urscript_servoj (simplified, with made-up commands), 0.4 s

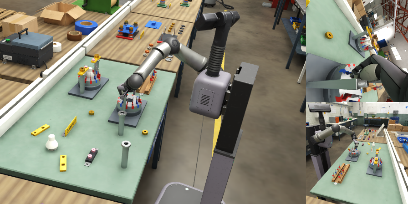R joints 124 -15 63 83 -86 -92 110, 459 119 105, -1 -27 -96, 89 -44 11, 0, tips 13 33 105, 14 46 106, 6 37 61, -9 34 54. Torso joints 722. Base. Camera -157 1504 1000, 27 -82 -51, -92 -37 11
servoj([2.1572, -0.2554, 1.0918, 1.4507, -1.5006, -1.5989, 1.9196])
rq_move(255)
set_thumb([0.013, 0.033, 0.105])
set_index([0.014, 0.046, 0.106])
set_middle([0.006, 0.037, 0.061])
set_ring([-0.009, 0.034, 0.054])
set_torso([0.722])
set_base([0.000, 0.000, 0.0000])

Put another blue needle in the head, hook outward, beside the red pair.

servoj([2.1614, -0.2510, 1.0915, 1.4475, -1.4987, -1.5982, 1.9100])
set_thumb([0.012, 0.029, 0.105])
set_index([0.013, 0.050, 0.106])
set_ring([-0.009, 0.034, 0.055])
set_base([0.000, 0.000, 0.0001])
